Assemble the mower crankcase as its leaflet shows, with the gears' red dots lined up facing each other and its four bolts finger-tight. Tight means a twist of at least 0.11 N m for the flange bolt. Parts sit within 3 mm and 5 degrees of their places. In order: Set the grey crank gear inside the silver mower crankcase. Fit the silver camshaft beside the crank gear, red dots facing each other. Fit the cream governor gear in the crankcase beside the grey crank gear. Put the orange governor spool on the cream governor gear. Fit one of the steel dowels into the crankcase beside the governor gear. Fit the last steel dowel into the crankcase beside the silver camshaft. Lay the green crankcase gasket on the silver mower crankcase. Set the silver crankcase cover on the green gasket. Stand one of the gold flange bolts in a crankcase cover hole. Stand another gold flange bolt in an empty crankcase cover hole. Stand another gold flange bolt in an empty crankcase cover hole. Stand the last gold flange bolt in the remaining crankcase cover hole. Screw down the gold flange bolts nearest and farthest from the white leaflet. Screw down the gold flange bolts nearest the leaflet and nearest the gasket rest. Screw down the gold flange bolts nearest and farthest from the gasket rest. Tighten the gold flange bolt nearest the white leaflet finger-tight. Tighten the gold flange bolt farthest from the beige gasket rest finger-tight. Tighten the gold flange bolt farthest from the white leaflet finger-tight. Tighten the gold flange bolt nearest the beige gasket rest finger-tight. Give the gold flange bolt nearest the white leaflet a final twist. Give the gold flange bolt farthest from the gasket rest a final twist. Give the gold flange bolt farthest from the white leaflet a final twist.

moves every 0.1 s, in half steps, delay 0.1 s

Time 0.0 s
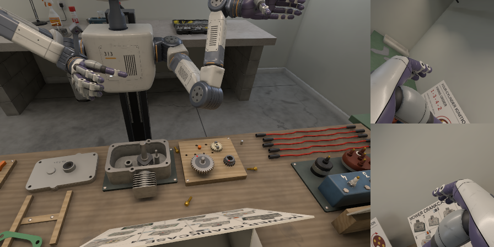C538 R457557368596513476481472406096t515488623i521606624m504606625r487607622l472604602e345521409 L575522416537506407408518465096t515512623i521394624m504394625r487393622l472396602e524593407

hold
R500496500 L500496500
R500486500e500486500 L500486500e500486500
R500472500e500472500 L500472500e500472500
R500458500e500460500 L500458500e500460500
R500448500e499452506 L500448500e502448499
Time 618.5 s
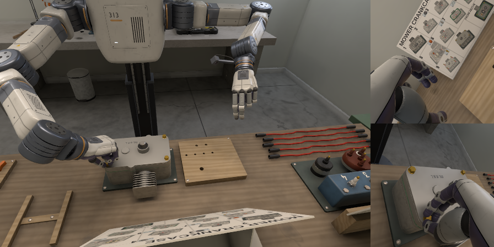C538 R444621350502600503559496581000t517540623i524556624m506555624r490540562l479540556e378563385 L551595387515594470529525592050t515485624i524421626m506421625r490460566l479461560e585542498

R500514503500546500500r500500497l500500498
R501514504501564502500r500500497l500500498
R501514504501574502500r500501498l500501498e420508525
R501514504500576500500t500504499r500501498l501501498e421502526
R501514504500576500500l500501498e426498527
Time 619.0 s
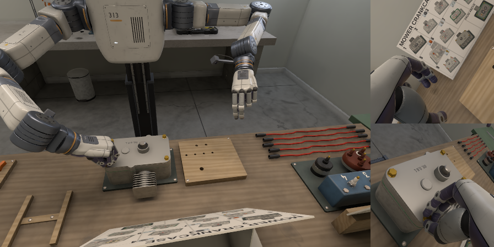C538 R444621350503600502589497546000t516540623i524556624m506554624r490540558l478541554e365563388 L551595387515594470529525592050t515485624i524421626m506421625r490460566l479461560e585542498

R501514504500576500500i499499500r499501499e435494526
R502514503502576499500r499502500e444486522
R502514503500574500500t501504499l501500500e455478517
R501516504501576502500t501504499i499499500m500501500e466482514
R502516506501576502500t501503499r500500501l501500501e473504517
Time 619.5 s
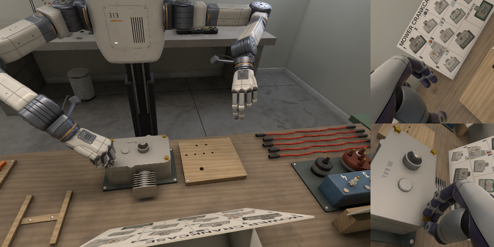C538 R443621350503600499597497476002t513539624i523557625m506554624r490542558l478541552e349558394 L551595387515594470529525592050t515485624i524421626m506421625r490460566l479461560e585542498

R502516506502576499500t502502500m500502501r500499502l501499502e486522515
R502514503502570499500i500500501r500499502l501499502
R503514500500546500500t504505499i500499500m500499500
R503514500500520500500i500499500m500499500
R503516500r500500501l501500501
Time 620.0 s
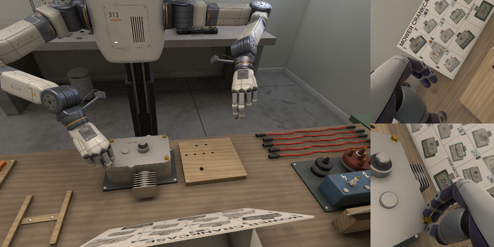C538 R444621351503600497576496436005t510536624i524557625m506555625r490541560l478540554e347562396 L551595387515594470529525592050t515485624i524421626m506421625r490460566l479461560e585542498

Rt505504500
Ri500501500m501500500r500500502l501500502
Rt505503500m501501500
R503514500t505500500i500503500m500503500r500499502l501499502
Rt505496500i500505500m500506500r500499503l501499503
Rt505495500i500505500m500507500r500499504
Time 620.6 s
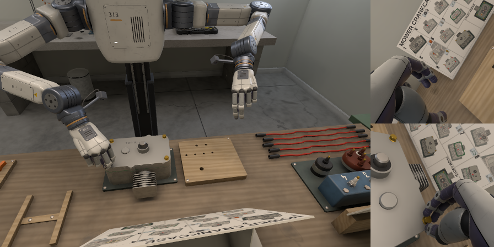C538 R444621351503600497576496435008t510535625i524558625m506557625r490541563l479539557e347562396 L551595387515594470529525592050t515485624i524421626m506421625r490460566l479461560e585542498

Rt504497500i500504501l500500502
Ri500503501m500503501
R499512498
R499510498
R499506498
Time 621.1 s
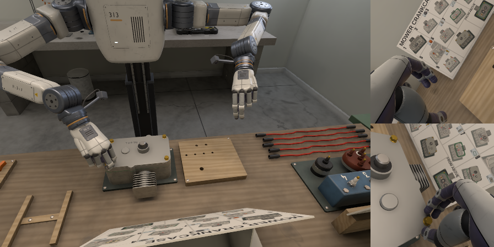C538 R444621351503600497576496435020t513529625i524563626m506563626r490540566l478539560e347562396 L551595387515594470529525592050t515485624i524421626m506421625r490460566l479461560e585542498

R500502500
R500498500
R500496500
R500494500
hold
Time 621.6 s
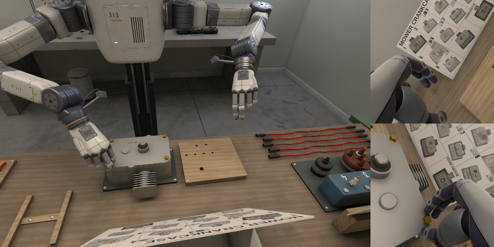C538 R444620351503600498576496435020t514529625i524564626m506563626r490540566l478539560e346562396 L551595387515594470529525592050t515485624i524421626m506421625r490460566l479461560e585542498

hold
hold
R500480500498496497500t500497500i500502500m500503500
R498458501495492493500t500494500i500506500m500506500
R498442501491486487500i500505500
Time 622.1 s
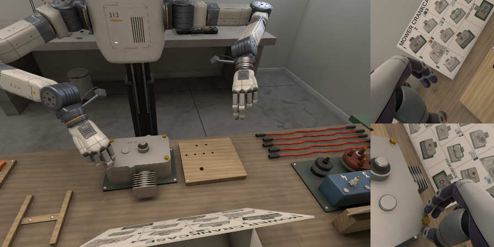C538 R444616351505600496578494437023t515528625i524566626m506566626r490540566l478539560e345560396 L551595386515594470529525592050t515485624i524421626m506421625r490460566l479461560e585542498

R497446502489484484500
R496466501
R497486500497496495500
hold
hold
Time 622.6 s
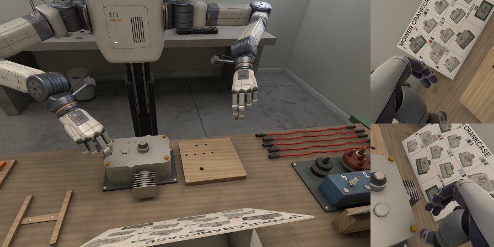C538 R444608351513599491581484444030t515524625i524569626m506569626r490540566l478539560e341558399 L551595387515594470529525592050t515485624i524421626m506421625r490460566l479461560e585542498

hold
R500504500501484502500t500506500i500494500m500494500
R499504498501468502500
R499504496501460502500t501506499i500497499m500497499r500500499
R500504497501460502500t502518495i499492497m500492497r500500498l500500498
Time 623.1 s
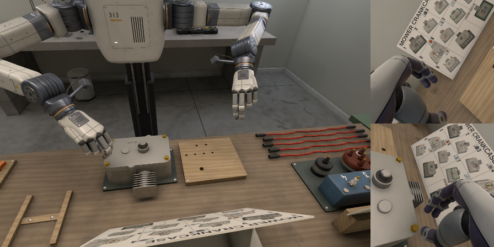C538 R443609351513599494590485459019t515530624i524564626m506564626r490540566l478539560e341557398 L551595387515594470529525592050t515485624i524421626m506421625r490460566l479461560e585542498

R502504499500458503500t500501500i500499500m500499500r500501500l501500500
R502504499500458503500i500501501r500500501
R502504499500458503500t499491502r500500501l500500501
R500504497501460502500t500496501
R500506497501460502500e528508485
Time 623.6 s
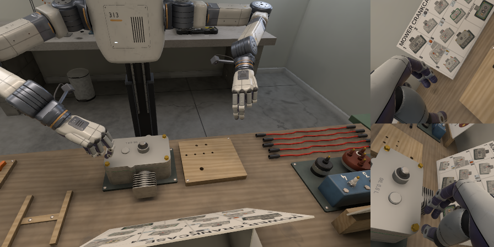C538 R444610351513599499599487493017t515531624i524563626m506563625r490540566l479539560e346559395 L551595387515594470529525592050t515485624i524421626m506421625r490460566l479461560e585542498

R500506500500458503500
R502504499500458503500
R502504499500460503500
R500504497500460503500
R499504498500460503500
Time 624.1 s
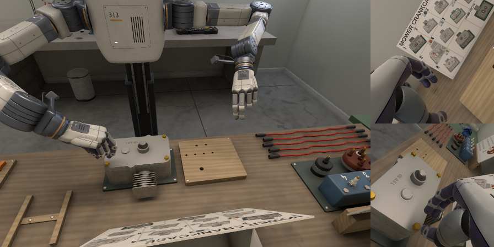C538 R444611350510599503595489528018t515530625i524563626m506563625r490540566l478539560e355561391 L551595387515594470529525592050t515485624i524421626m506421625r490460566l479461560e585542498

R500506500500460503500
R502504499500460503500
R502504499500458503500
R502504499498458501500e548490481
R502504499497460502500
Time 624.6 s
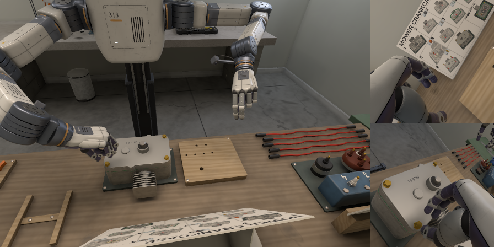C538 R444612350507600505581491557018t515530625i524563626m506563625r490540566l478539560e364562388 L551595387515594470529525592050t515485624i524421626m506421625r490460566l479461560e585542498

R502504499498460504500
R502504499500460503500
R500506500500460503500
R500506500497460502500
R500504500497460502500
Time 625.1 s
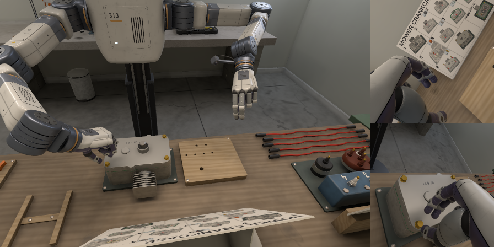C538 R444613350504600505554494584018t515530625i524563626m506563625r490540566l478539560e379560384 L551595387515594470529525592050t515485624i524421626m506421625r490460566l479461560e585542498

R500504500498460501500
R502504499498460501500
R502506499497460502500
R503506500497460502500
R501514502498468501500e536494499
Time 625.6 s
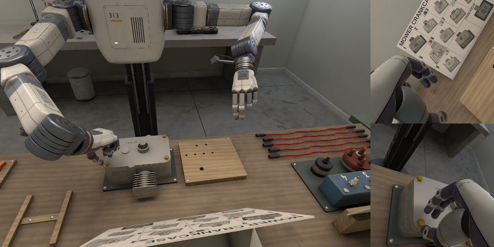C538 R444615350501600504521496598018t515530625i524563626m506563625r490540566l478539560e390558383 L551595387515594470529525592050t515485624i524421626m506421625r490460566l479461560e585542498

R500522500498476501500e530500501
R499528498498486501500e521506502
R500532500e514512502
R500528500
R500522500
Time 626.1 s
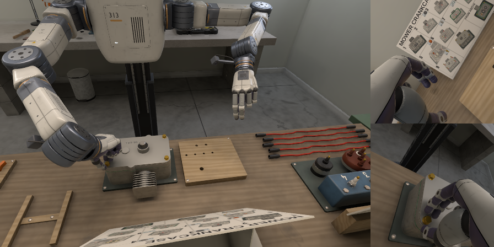C538 R444621350500600503509497600018t515530625i524563625m506563625r490540566l478539560e395560383 L551595387515594470529525592050t515485624i524421626m506421625r490460566l479461560e585542498

R500516500
hold
hold
hold
R499518496t500506500i500495500m500496500
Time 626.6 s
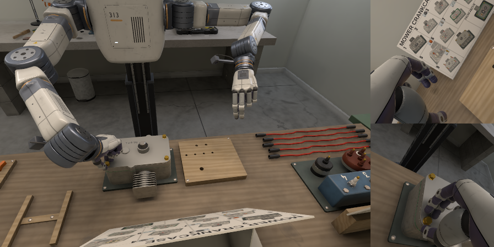C538 R444621351500600504509496600018t515530625i524564625m506562625r490540566l478539560e396560383 L551595387515594470529525592050t515485624i524421626m506421625r490460566l479461560e585542498

R498520497
Rt500506500i500495500m500496500
Rt500502499m500500501
R498520494500502500500t500506498i500498499m500499499r500500499l501500499
R498520494500504500500t501511497i499496499m500497499r500500497l501500497
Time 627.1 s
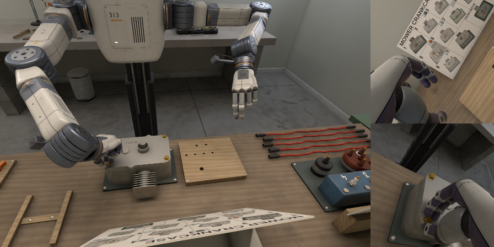C538 R444621351500600504509496599008t515536624i524559625m506558625r490540566l478539559e396560383 L551595387515594470529525592050t515485624i524421626m506421625r490460566l479461560e585542498

R498520497498506501500t501514496i499495499m500495498
R498518497498508501500r500500497
R497518500500512500500r500500497l501501498
R497518502500518500500i499497499r500500497l501501498
R498518504500526500500t501508497m500498499r500500497l501501498
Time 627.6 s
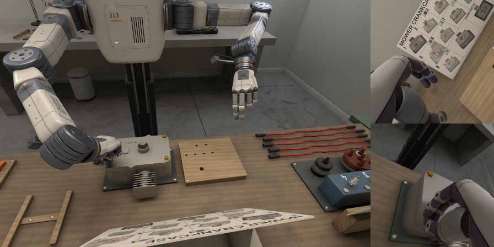C538 R444621350501600503518497598000t515542623i523556624m506554623r491540561l479540556e394560383 L551595387515594470529525592050t515485624i524421626m506421625r490460566l479461560e585542498

R498518504500534500500r500500497l500500498
R498518504500540500500l500500498
R499518506500542500500r499501498l500500498e447514505
R497518507503540500500r499501498l500501498e450514508
R497518507503540500500l500501498e450512508
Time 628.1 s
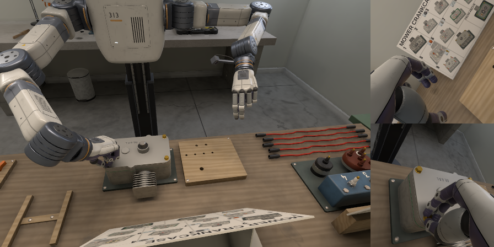C538 R444621350502600503549497587000t515542622i524556624m505551622r490540558l478540553e383562384 L551595387515594470529525592050t515485624i524421626m506421625r490460566l479461560e585542498

R499518506500540500500r500501499
R499518506500540500500l500501499
R500518507500540500500r500502499
R502518506501540502500
R502518506501542502500
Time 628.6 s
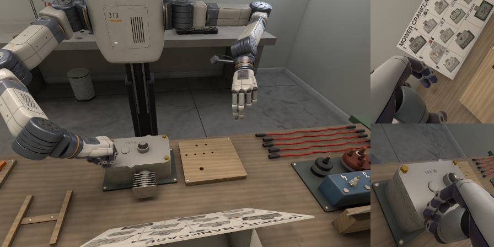C538 R443621350503600502575496566000t515543622i524556624m505551622r490542556l477542551e371564386 L551595387515594470529525592050t515485624i524421626m506421625r490460566l479461560e585542498

R503518508500538500500l501500500
R503518508500524500500
R505518507500510500500
hold
hold
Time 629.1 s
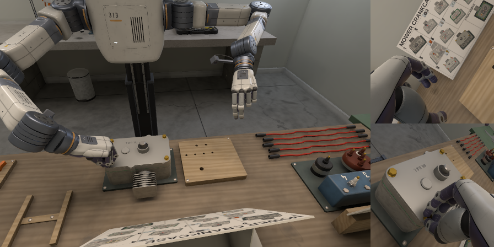C538 R443621350504600502586496550000t515542622i523556624m505551622r490543556l477542551e365565388 L551595387515594470529525592050t515485624i524421626m506421625r490460566l479461560e585542498

hold
hold
Rt501505498i499498499m501503501r499500501l501499501
Rt500497500i500503500m501508502r500499505l501498505
Rt500490502i500506501m501511503r500499505l501498505
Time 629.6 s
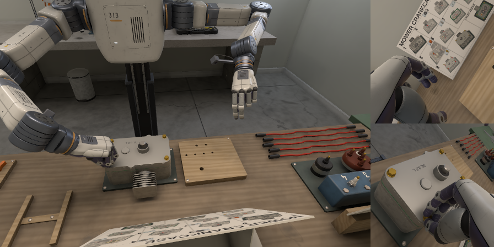C538 R443621350504600502586496550000t515541622i523557624m506553623r490542558l478541553e365565388 L551595387515594470529525592050t515485624i524421626m506421625r490460566l479461560e585542498

Rt500490502i500506502m501511503r500499505l501499505
Ri500505502r500499505l501499504
Rr500499505l501499503
R493514497
R493508497
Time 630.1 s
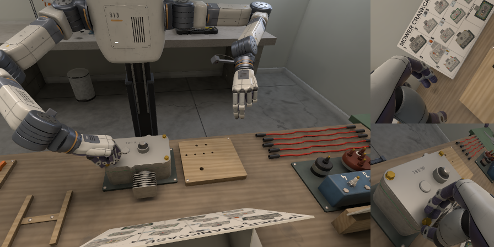C538 R445621351504600502586495551018t515530624i524564626m507563625r490540566l478539559e365565388 L551595387515594470529525592050t515485624i524421626m506421625r490460566l479461560e585542498

R495502496i500499500e496488498
R496494498e498488497
hold
R500494500
hold
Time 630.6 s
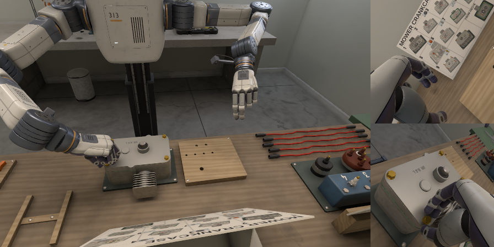C538 R444620350503600502586496551018t515530624i524564626m507564626r490540566l479539559e364563388 L551595387515594470529525592050t515485624i524421626m506421625r490460566l479461560e585542498

hold
hold
R514480502502498499500
R532460504500494497500
R561458511497488495500
R579472515489484495500
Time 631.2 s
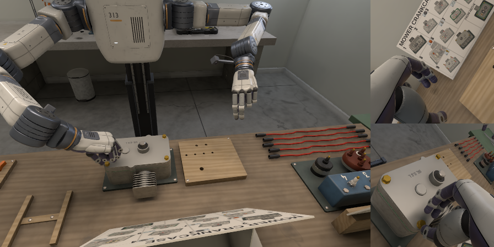C538 R448615351504600502585495553018t515530624i524564626m507564626r490540566l479539559e368562386 L551595387515594470529525592050t515485624i524421626m506421625r490460566l479461560e585542498

R579486515480484492500e536492489
R566492515472486488500e514492495
R555496513478488489500
R552498512488488494500
R556502507505488504500
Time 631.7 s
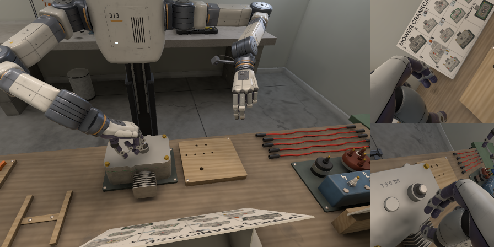C538 R466611354512598486577499564018t515530624i524564626m507564626r490540566l479539559e376561384 L551595387515594470529525592050t515485624i524421626m506421625r490460566l479461560e585542498

R559504505518488512500
R567506505523488516500
R573510507520486515500
R578520511512484511500
R575528513505484504500
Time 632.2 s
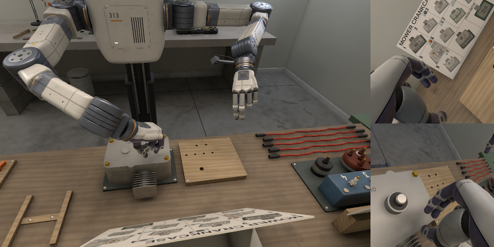C538 R482613356503600502569496572018t515530624i524564626m507564626r490540566l479539559e406560385 L551595386515594470529525593050t515485624i524421626m506421625r490460566l479461560e585542498

R549536510
R520536503
R500532497
R499524498
R499516498
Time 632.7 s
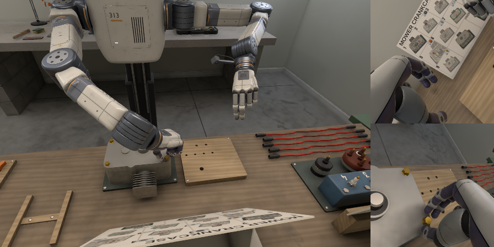C538 R490620358503600503565496576018t515531624i524564626m507564626r490540566l479539559e417562388 L551595387515594470529525592050t515485624i524421626m506421625r490460566l479461560e585542498

hold
hold
hold
R498514501
hold
